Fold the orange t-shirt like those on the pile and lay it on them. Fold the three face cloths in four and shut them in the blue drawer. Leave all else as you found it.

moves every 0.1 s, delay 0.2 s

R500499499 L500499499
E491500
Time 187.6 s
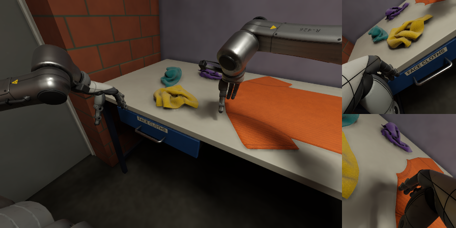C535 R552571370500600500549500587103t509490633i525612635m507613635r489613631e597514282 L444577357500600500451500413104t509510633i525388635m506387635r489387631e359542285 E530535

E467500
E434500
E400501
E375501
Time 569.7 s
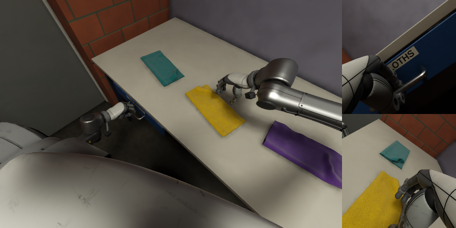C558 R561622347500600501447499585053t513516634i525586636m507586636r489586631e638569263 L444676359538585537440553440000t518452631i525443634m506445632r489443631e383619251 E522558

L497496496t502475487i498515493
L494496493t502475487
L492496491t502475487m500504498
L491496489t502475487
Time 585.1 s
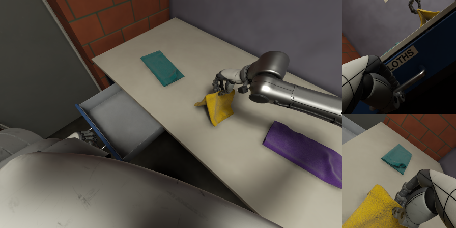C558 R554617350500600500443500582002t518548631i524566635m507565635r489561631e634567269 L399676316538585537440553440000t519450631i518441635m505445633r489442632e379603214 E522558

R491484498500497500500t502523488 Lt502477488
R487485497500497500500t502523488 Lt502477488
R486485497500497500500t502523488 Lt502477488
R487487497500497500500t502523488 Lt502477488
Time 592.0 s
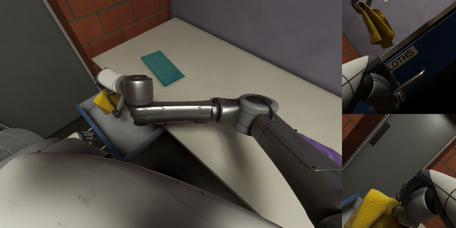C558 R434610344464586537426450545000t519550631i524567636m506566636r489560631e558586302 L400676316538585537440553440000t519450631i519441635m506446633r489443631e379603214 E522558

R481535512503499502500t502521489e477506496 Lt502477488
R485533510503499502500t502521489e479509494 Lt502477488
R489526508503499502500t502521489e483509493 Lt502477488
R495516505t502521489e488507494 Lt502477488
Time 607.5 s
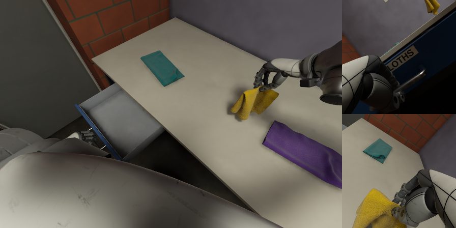C558 R584600332500600502448498586000t518547633i526564636m506563636r489556631e648525243 L399676316538585537440553440000t519450631i519441635m506446633r489443631e379603215 E522558

R493504460497481500500t501512496 Lt502477488
R493505460497481499500t501512496 Lt502477488
R492505460498481499500t501512495 Lt502477488
R492506462498482500500t501512495 Lt502477488
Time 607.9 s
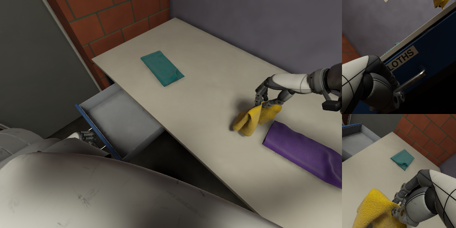C558 R582601317501600500429501571000t518547633i526564636m506563636r489556631e650520234 L399676316538585537440553440000t519450631i519441635m506446633r489443631e379603215 E522558

R494505470497485500500t501512495 Lt502477488
R495504481498490499500t501512495 Lt502477488
R494504495498495499500t501512495e498497509 Lt502477488
R492506506t501512495 Lt502477488
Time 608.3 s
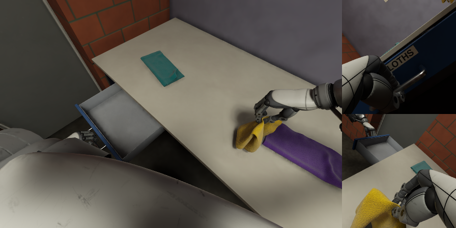C558 R579604305502600498416503554000t518548633i526564636m506563636r489556631e650519230 L399676316538585537440553440000t519450631i519441635m506446633r489443631e379603215 E522558

R489509514498500499500t501512495 Lt502477488
R487511518498500499500t501512495 Lt502477488
R486511520498500499500t501512495 Lt502477488
R485509520499500499500t501512495 Lt502477488
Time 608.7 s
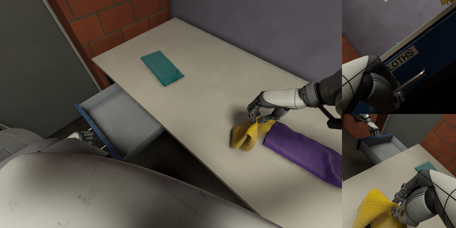C558 R574608311504600494415506553000t518547633i526564636m506563636r489556631e648521241 L399676316538585537440553440000t519450631i519441635m506446633r489443631e379603215 E522558

R484508520499500499500t501513495 Lt502477488
R484507520499500499500t501513495 Lt502477488
R485507521t501513495e488504529 Lt502477488
R485508521500500499500t501513495 Lt502477488
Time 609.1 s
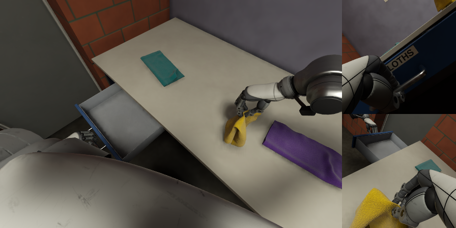C558 R567612321505600492415509553000t518547633i526564636m506563636r489556631e644524254 L399676316538585537440553440000t519450631i519441635m506446633r489443631e379603214 E522558

R485509520t501513495 Lt502477488
R485510519499500499500t501513495 Lt502477488
R486510519499500499500t501513495 Lt502477488
R486511520499500499500t501513495 Lt502477488
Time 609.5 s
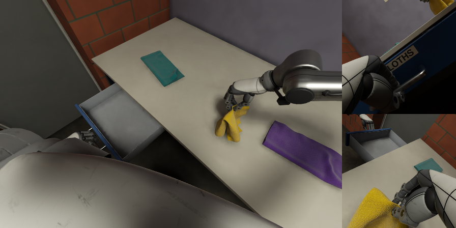C558 R561616329507599490416511552000t518547633i526564636m506563636r489556631e638527267 L399676316538585537440553440000t519450631i519441635m506446633r489443631e379603214 E522558

R486512519499500499500t501513495 Lt502477488
R486513518499500499500t501513495 Lt502477488
R487513518499500499500t501513495 Lt502477488
R487514518499500498500t501513495 Lt502477488
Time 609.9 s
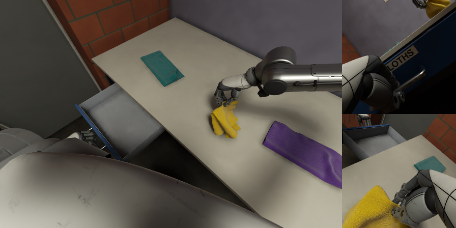C558 R555622338508599487416514552000t518547633i526564636m506563636r489556631e631532277 L400676316538585537440553440000t519450631i519441635m506446633r489443631e379603214 E522558

R487516518499500498500t501513495e480511522 Lt502477488
R488517517499500499500t501513495e479510521 Lt502477488
R488516517499500499500t501513495e480512519 Lt502477488
R487515517t501513495e481514517 Lt502477488
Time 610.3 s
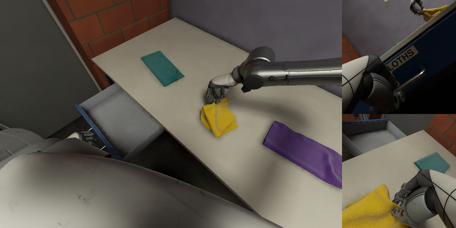C558 R550629346511598484416517552000t518547633i526564636m506563636r489556631e623536287 L400676316538585537440553440000t519450631i519441635m506446633r489443631e379603214 E522558

R487514517500500499500t501513495 Lt502477488
R487514518t501513495 Lt502477488
R486512519500500499500t501513495 Lt502477488
R486510519t501513495 Lt502477488
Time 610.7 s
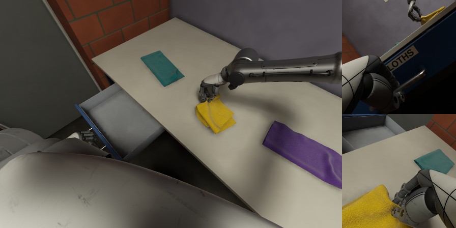C558 R544636354512598483416519551000t518547633i526564636m506563636r489556631e614542294 L400676316538585537440553440000t519450631i519441635m506446633r489443631e379603214 E522558

R485506520t501513495 Lt502477488
R485504521t501513495 Lt502477488
R485502521t501513495 Lt502477488
R485501520t501513495 Lt502477488
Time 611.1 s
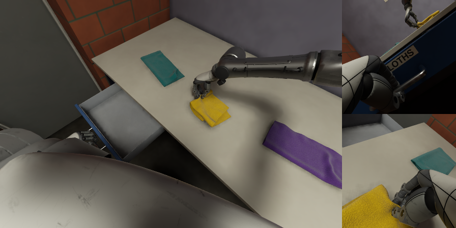C558 R537639363513598482417520551000t518547633i526564636m506563636r489556631e605548300 L400676316538585537440553440000t519450631i519441635m506446633r489443631e379603214 E522558

R488500516t501513495e478505510 Lt502477488
R492499511t501513495 Lt502477488
Rt501513495 Lt502477488
R500499500t501513495 Lt502477488
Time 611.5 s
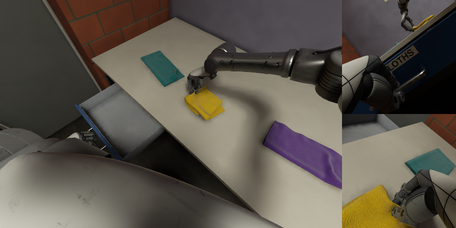C558 R532640371513598483417520551000t518547633i526564636m506563636r489556631e596551304 L400677316538585537440553440000t519450631i519441635m506446633r489443631e379603214 E522558

Rt501513495 Lt502477488
Rt501513495 Lt502477488
Rt501513495 Lt502477488
R499499500499499499500t501513495 Lt502477488
R498500502497499498500t501513495 Lt502477488
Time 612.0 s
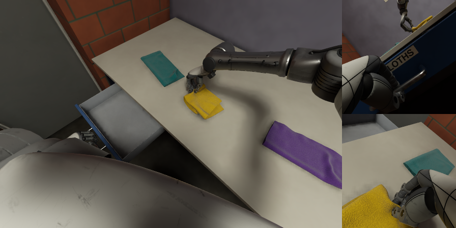C558 R532640371513598483417520552000t518547633i526564636m506563636r489556631e596551304 L400677316538585537440553440000t519450631i519441635m506446633r489443631e379603214 E522558

R497501504495500497500t501513495 Lt502477488
R496501504494500496500t501513495 Lt502477488
R496500505494500495500t501513495 Lt502477488
R496500505495500495500t501513495 Lt502477488
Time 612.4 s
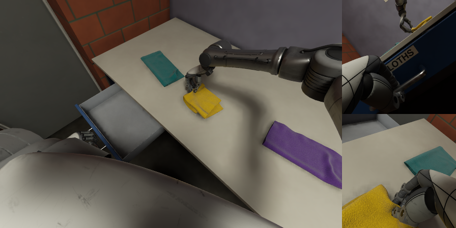C558 R531641373517596476417527549000t518547633i526564636m506563636r489556631e589553306 L400677316538585537440553440000t519450631i519441635m506446633r489443631e379603214 E522558

R496501505494500495500t501513495 Lt502477488
R496501505494500495500t501513495 Lt502477488
R495501506494500496500t501513495 Lt502477488
R495500506495500496500t501513495 Lt502477488
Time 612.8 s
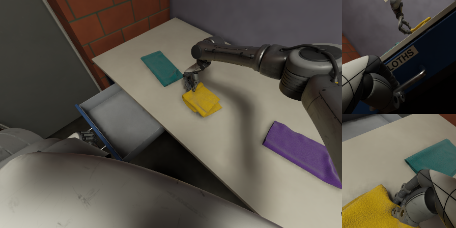C558 R529642375523592468420537547000t518547633i526564636m506562636r489556631e577556309 L400677316538585537440553440000t519450631i519441635m506446633r489443631e379603214 E522558

R495500507495500495500t501513495 Lt502477488
R496500505495500495500t501513495 Lt502477488
R496499501496499497500t501514495e447516495 Lt502477488
R499500497498499498500t501514495e464513494 Lt502477488
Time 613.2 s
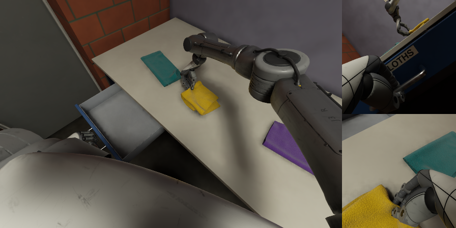C558 R527642379528587460422545543000t518546633i526563636m506562636r489556631e557561310 L400677316538585537440553440000t519450631i519441635m506446633r489443631e379603214 E522558

Rt501514495e481507496 Lt502477488
R502499496500500499500t501514494 Lt502477488
Rt501514494 Lt502477488
Rt501514494 Lt502477488
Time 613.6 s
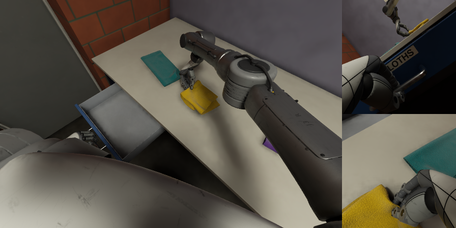C558 R527642379530586458423547542000t518546633i526563636m506562636r489556631e548564309 L400676316538585537440553440000t519450631i518441635m506446633r489443631e379603214 E522558

Rt501514495 Lt502477488
Rt501514495 Lt502477488
Rt501511495i498489496m500494497r500501500e506500500 Lt502477488
R503498496t500504498i498492498m500496498r500502500 Lt502477488
R504497495t499494500i499499499m500500499r500507500 Lt502477488
R504497495t499491501i499501499m501502499r500508500 Lt502477488
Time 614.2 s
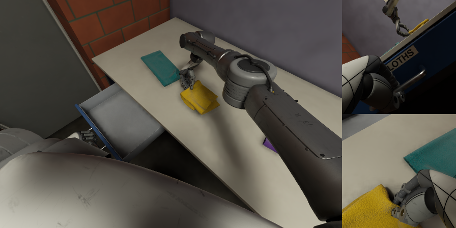C558 R527642378530586458423548542001t518546633i526563636m506562636r489556631e551563309 L400676316538585537440553440000t519450631i518441635m506446633r489443631e379603214 E522558

R504497495t499492501 Lt502477488
R504496495t499493501i500502500m501502500 Lt502477488
R503496495i500503500m500503500r500503500 Lt502477488
R504497496r500503500 Lt502477488
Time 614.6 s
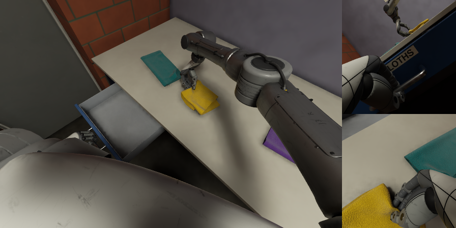C558 R528641378530586458423548542011t516537634i525564635m507564635r489564631e558562310 L400676316538585537440553440000t519450631i518441635m506446633r489443631e379603214 E522558

R503497496t500498499i500503500m499504500r500504500 Lt502477488
R503497497t500499500i500503501 Lt502477488
R502498498501500501500t500498500i500503501m500503501r500503500 Lt502477488
R499498500503500502500t500498500m500502500 Lt502477488
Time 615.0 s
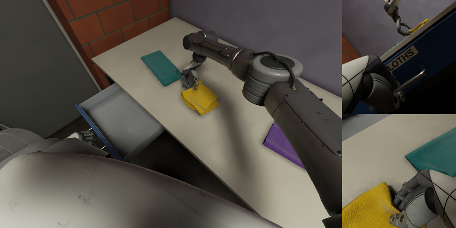C558 R530640377530586458423548542018t516533634i525568635m506568635r489568631e562562310 L400676316538585537440553440000t519450631i518441635m506446633r489443631e379603214 E522558

R497497502506500504500t499496500i500503500m500503500r500504500 Lt502477488
R497497504508500506500m500503500 Lt502477488
R497497504509500507500 Lt502477488
R497496503509500507500 Lt502477488
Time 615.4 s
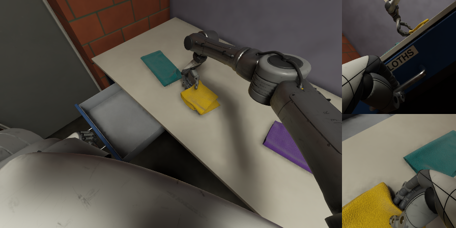C558 R529640378527589464421542544025t515530634i525571636m506571635r489572631e569561309 L400676316538585537440553440000t519450631i518441635m506446633r489443631e379603214 E522558

R498494502509501507500t500498500i500503500m500502500r500502500 Lt502477488
R498491501509501507500t500499500i500502500r500501500 Lt502477488
R499486501509501506500t500498500i500502500m500502500r500502500 Lt502477488
R499478500509502506500t500499500r500501500 Lt502477488
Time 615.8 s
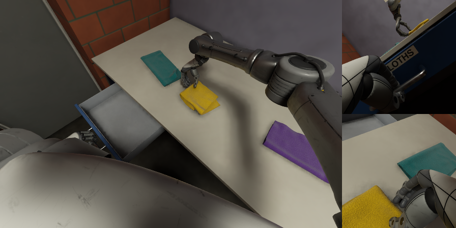C558 R527639381518595476418528550029t515528634i525574636m506573635r489574632e581561307 L400676316538585537440553440000t519450631i518441635m506446633r489443631e379603214 E522558

R500474499508503506500t500497500i500502500m500502500r500503500 Lt502477488
R502474499507503505500t500499500i500501500m500501500r500501500 Lt502477488
R506477496506504504500t500497500i500502500m500502500r500502500 Lt502477488
R510480492505506504500t500499500i500501500m500501500r500500499 Lt502477488
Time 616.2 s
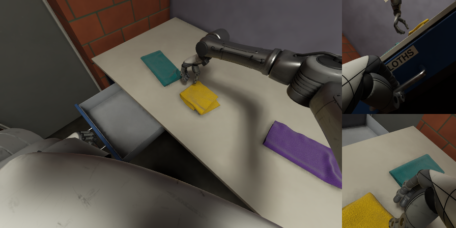C558 R526628382509599489418513555033t514526634i525576636m506576636r489577632e592557305 L400676316538585537440553440000t519450631i518441635m506446633r489443631e379603214 E522558

R517482487505508504500t500497500i500503500m500503500r500502500 Lt502477488
R524482482504508503500t500501500i500500499m500500499r499500500 Lt502477488
R530483477504508503500t500497500i500502500m500502500r500503500e541490477 Lt502477488
R535485474504508503500t500500499i500499500m500499500r500501500 Lt502477488
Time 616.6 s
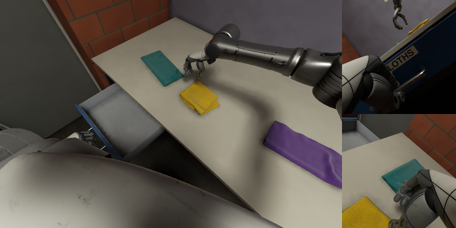C558 R531621379504600495423506563037t514524634i525578636m506578636r489578631e607553298 L400676316538585537440553440000t519450631i518441635m506446633r489443631e379603214 E522558

R534488475503507502500t499496500i500504500m500503500r500503500 Lt502477488
R528491479502505502500m500503500r500503500 Lt502477488
R517495487501503501500 Lt502477488
R507498494r500501500 Lt502477488
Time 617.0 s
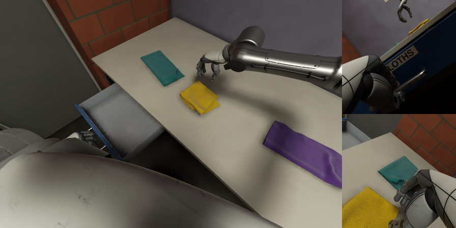C558 R544615369500600501430499572040t514522634i525579635m506579635r488580631e623551286 L399676316538585537440553440000t519450631i518441635m506446633r489443631e379603214 E522558

R502499498 Lt502477488
Lt502477488
Lt502477488
Lt502477488
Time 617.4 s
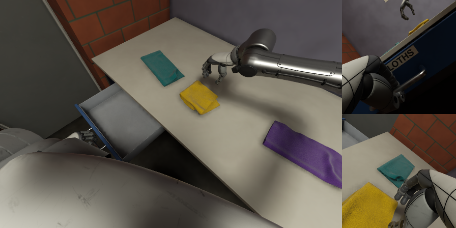C558 R547615367500600502432498573044t514520634i525581635m506581635r488582631e625551285 L400676316538585537440553440000t519450631i518441635m506446633r489443631e379603214 E522558

Lt502477488
R501499498 Lt502477488
Lt502477488
Lt502477488
Lt502477488
Lt502477488
Lt501483492i503515494m500503498r500502499
L500496499t500495498i501504499m500501500r500501500
L500495499t500501500i499500500m500499500r500499500
Li498500500
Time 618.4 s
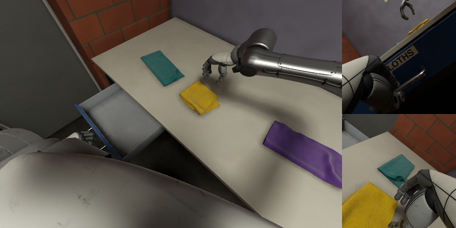C558 R547615367500600501432499573044t514520634i525581635m506581635r488582631e625551285 L400676316538585537440553440000t519451631i521440635m506446633r489443632e379603214 E522558

Li499499500m500499500r500499500
Lt500499499m500498500r500499500
L500498498t500503499i499496499m500495500r500496500
Lt499508501i501495500m500490501r500496498
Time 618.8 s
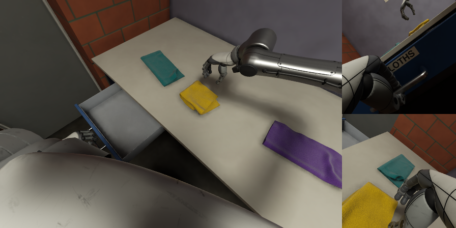C558 R547615367500600501432499573044t514520634i525581635m506581635r488582631e625551285 L399675316538585537440553440000t518454632i519439635m506444633r489441632e378603214 E522558

Lt498511502i502495500m501490502r500491499
Li504498501m501494502r500494500
Lt499506501i503498500m501496501r500495501
Lt499504501i503497500m500497500r500497500
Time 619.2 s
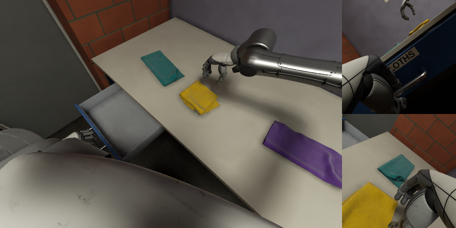C558 R547615367500600501432499573044t514520634i525581635m506581635r488582631e625551285 L399675316538585537440553440015t516465634i522434636m507434635r489432631e378603214 E522558

Li502497500m500497500
hold
Lt500502500i501498500m500498500r500498500
Lt500503500i501496500m500497500r500497500
hold
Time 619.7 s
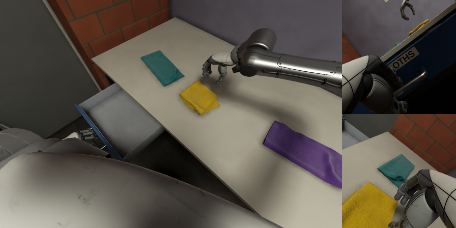C558 R547615367500600501432499573044t514520634i525581635m506581635r488582631e625551285 L399675316538585537440553440022t515468634i524431635m507430635r488430631e378603214 E522558

Li500498500m500497501
Lm500497501
Lm500497501
Lm500497501
Lm500496501
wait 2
L498497497m500496501
R502499498 L495495494t500501500m500495501r500499500
